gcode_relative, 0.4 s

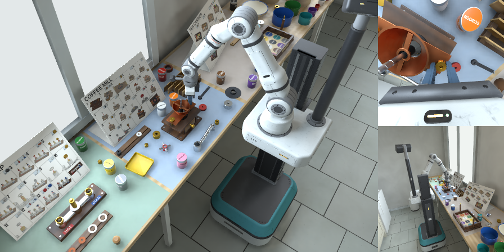R 149 -429 122, 0 0 -100, -83 -56 0, 24. Base. Camera 1116 265 1410, -50 -36 -78, -59 81 0

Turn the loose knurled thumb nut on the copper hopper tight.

G91 G1 X0.4 Y0.3 Z-0.1 A0.1 B0.1 C-45.1 S16.2
